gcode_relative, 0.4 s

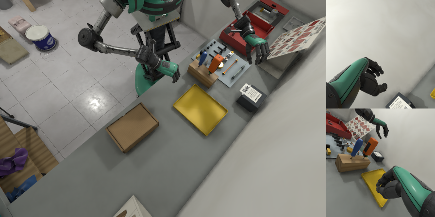R 449 -175 974, 19 25 -95, 66 69 31, 0, tips 15 42 124, 21 53 125, 4 50 125, -12 51 121, -28 53 109. L 638 174 1080, 72 -22 -66, -63 17 -75, 29, tips 15 -25 125, 21 -68 126, 4 -69 125, -13 -70 122, -27 -72 109. Base. Camera 799 -520 1673, -29 25 -92, 54 84 6

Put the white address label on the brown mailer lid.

T2 G91 G1 X8.0 Y5.5 Z-63.9 A-0.7 B-1.7 C-0.1 S29.0
